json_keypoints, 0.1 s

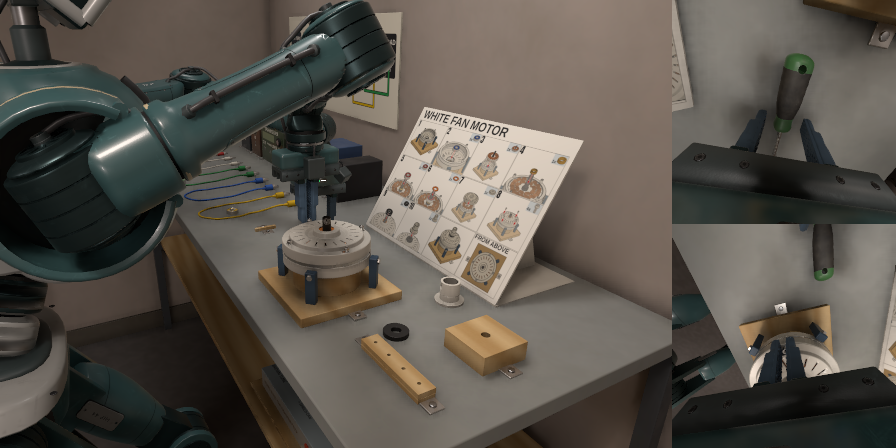R 410 64 118, 0 0 -100, 100 0 0, 8. L 502 208 31, -1 1 -100, -100 5 1, 48. Base. Camera 50 -731 436, 44 82 -36, 88 -47 0
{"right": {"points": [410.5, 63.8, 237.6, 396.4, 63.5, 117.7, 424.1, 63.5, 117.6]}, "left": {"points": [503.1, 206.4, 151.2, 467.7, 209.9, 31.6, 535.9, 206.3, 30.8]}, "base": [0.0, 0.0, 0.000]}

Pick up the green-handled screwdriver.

{"right": {"points": [410.3, 63.7, 237.8, 397.7, 63.5, 117.8, 422.6, 63.6, 117.7]}, "left": {"points": [502.8, 206.5, 139.2, 467.7, 209.9, 19.6, 535.8, 206.3, 18.9]}, "base": [0.0, 0.2, 0.000]}
